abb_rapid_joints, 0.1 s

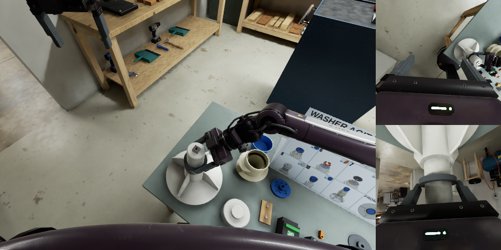R joints 61 48 -85 104 -48 19 -144, 386 -10 903, -20 75 -63, -96 -26 0, 82. L joints 150 25 -145 79 -84 54 120, 522 277 1243, 0 0 -100, 0 -100 0, 110. Torso joints 764. Base. Camera 129 4 1465, 58 3 -81, 5 -100 0
T_ROB_R: MoveAbsJ [60.8,48.2,-85.1,104.5,-47.8,18.5,-143.6], vmax, fine, tool0;
T_ROB_R: g_MoveTo 82.5;
T_ROB_L: MoveAbsJ [149.8,24.5,-144.8,79.3,-84.5,54.1,120.4], vmax, fine, tool0;
T_ROB_L: g_MoveTo 110.0;
Set_torso [764.3];
Set_base [0.0,0.0,0.0];

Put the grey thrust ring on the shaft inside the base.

T_ROB_R: MoveAbsJ [58.9,46.7,-86.6,101.3,-46.1,18.1,-146.4], vmax, fine, tool0;
T_ROB_R: g_MoveTo 72.5;
